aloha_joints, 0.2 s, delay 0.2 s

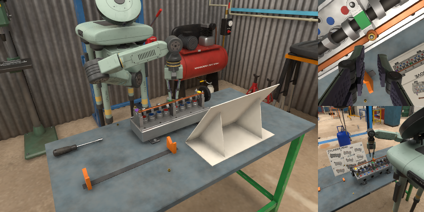R joints 54 112 -62 115 -57 103 104, 587 68 208, 0 0 -100, 55 84 0, 19. Torso joints 602. Base. Camera 1372 -467 652, -77 44 -47, 51 86 -3
[0.951, 1.959, -1.083, 2.010, -1.000, 1.801, 1.807, 0.15, 0.602, 0.000, 0.000, 0.000]

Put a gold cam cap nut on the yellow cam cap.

[0.953, 1.895, -1.152, 1.793, -1.144, 1.882, 1.371, 0.15, 0.602, 0.000, 0.000, 0.000]
